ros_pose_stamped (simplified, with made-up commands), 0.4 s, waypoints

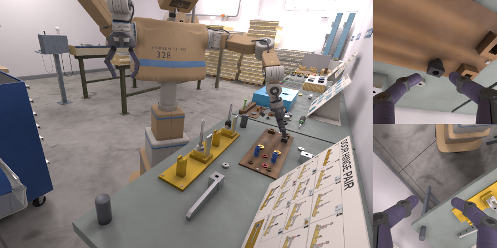R 357 -291 1147, 0 0 -100, 12 99 0, 50, tips 0 -33 146, 0 33 147. L 507 460 885, 23 35 -91, -84 54 0, 42, tips 0 30 146, 0 -29 146. Base. Camera 1152 -359 1311, -83 36 -42, 36 93 8
right_pose: {position: {x: 0.3574, y: -0.2908, z: 1.1466}, orientation: {x: -0.059, y: -0.998, z: 0.000, w: 0.000}}
right_gripper: {position: 0.0497}
right_thumb: {thumb_x: 0.0000, thumb_y: -0.0335, thumb_z: 0.1464}
right_index: {index_x: 0.0000, index_y: 0.0328, index_z: 0.1465}
left_pose: {position: {x: 0.5072, y: 0.4599, z: 0.8853}, orientation: {x: -0.468, y: 0.858, z: 0.103, w: 0.188}}
left_gripper: {position: 0.0415}
left_thumb: {thumb_x: 0.0000, thumb_y: 0.0295, thumb_z: 0.1460}
left_index: {index_x: 0.0000, index_y: -0.0286, index_z: 0.1465}
base: {forward: 0.0000, left: 0.0000, turn_left: 0.000}

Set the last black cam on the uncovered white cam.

right_pose: {position: {x: 0.3575, y: -0.2907, z: 1.1466}, orientation: {x: -0.059, y: -0.998, z: 0.000, w: 0.001}}
right_thumb: {thumb_x: 0.0000, thumb_y: -0.0341, thumb_z: 0.1456}
right_index: {index_x: 0.0000, index_y: 0.0326, index_z: 0.1467}
left_pose: {position: {x: 0.5163, y: 0.4750, z: 0.8480}, orientation: {x: -0.464, y: 0.859, z: 0.104, w: 0.191}}
left_gripper: {position: 0.0417}
base: {forward: -0.0001, left: 0.0001, turn_left: 0.000}
